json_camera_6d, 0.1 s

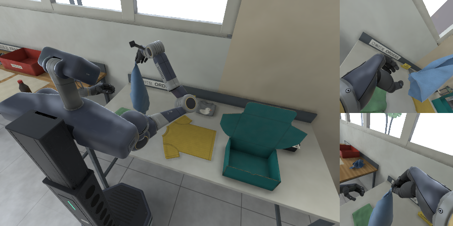R -190 -308 1020, -48 45 75, -8 -88 48, 0, tips 14 42 125, 22 52 126, 4 48 125, -12 47 121, -28 49 110. L -404 -155 1201, 96 28 -1, -19 64 -74, 36, tips 15 -21 124, 21 -72 125, 4 -72 125, -12 -73 122, -27 -75 109. Base. Camera 923, 4 -75 -66
{"right": {"position": [-0.190, -0.308, 1.020], "rotation": [-0.872, -0.166, -0.461, -0.085, -0.876, 0.475], "gripper": 0.000, "thumb": [0.014, 0.042, 0.125], "index": [0.022, 0.052, 0.126], "middle": [0.004, 0.048, 0.125], "ring": [-0.012, 0.047, 0.121], "little": [-0.028, 0.049, 0.110]}, "left": {"position": [-0.404, -0.155, 1.201], "rotation": [0.200, -0.715, -0.670, -0.192, 0.642, -0.743], "gripper": 0.036, "thumb": [0.015, -0.021, 0.124], "index": [0.021, -0.072, 0.125], "middle": [0.004, -0.072, 0.125], "ring": [-0.012, -0.073, 0.122], "little": [-0.027, -0.075, 0.109]}, "base": [0.000, 0.000, 0.000]}

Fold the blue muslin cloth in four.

{"right": {"position": [-0.188, -0.308, 1.021], "rotation": [-0.844, -0.111, -0.525, -0.174, -0.868, 0.464], "gripper": 0.000, "thumb": [0.016, 0.052, 0.122], "index": [0.021, 0.045, 0.124], "middle": [0.004, 0.045, 0.124], "ring": [-0.013, 0.047, 0.122], "little": [-0.028, 0.050, 0.109]}, "left": {"position": [-0.404, -0.155, 1.201], "rotation": [0.200, -0.715, -0.670, -0.192, 0.642, -0.742], "gripper": 0.036, "thumb": [0.015, -0.022, 0.124], "index": [0.021, -0.072, 0.125], "middle": [0.004, -0.073, 0.125], "ring": [-0.012, -0.072, 0.122], "little": [-0.027, -0.075, 0.109]}, "base": [0.000, 0.000, 0.000]}
